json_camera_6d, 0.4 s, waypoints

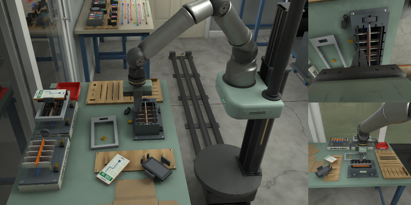R -65 24 1231, -1 83 55, 100 -4 7, 2. Base. Camera 1674, 1 -81 -58
{"arm": {"position": [-0.065, 0.024, 1.231], "rotation": [-0.077, -0.550, 0.831, 0.997, -0.036, 0.069], "gripper": 0.002}, "base": [0.000, 0.000, 0.000]}

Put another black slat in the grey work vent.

{"arm": {"position": [-0.064, 0.025, 1.235], "rotation": [-0.077, -0.551, 0.831, 0.997, -0.036, 0.069], "gripper": 0.000}, "base": [0.000, 0.000, 0.000]}
